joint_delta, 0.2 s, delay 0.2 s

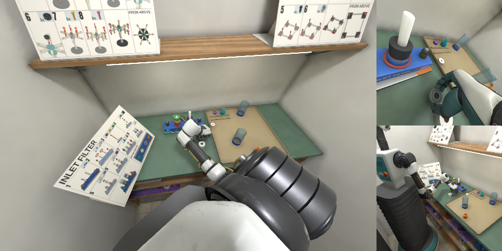R joints 2 13 93 -24 -93 86, 374 -415 32, 0 0 -100, 4 -100 0, 34, tips 15 20 124, 24 69 126, 7 69 125, -10 41 61, -21 40 55. Torso joints 442. Base. Head -38 50. Camera 52 -52 720, 50 -39 -77, -62 -79 0

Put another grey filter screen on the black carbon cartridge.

R506507524506473487485t501505500i500497499m500497499r500501500l500500500 B500500500
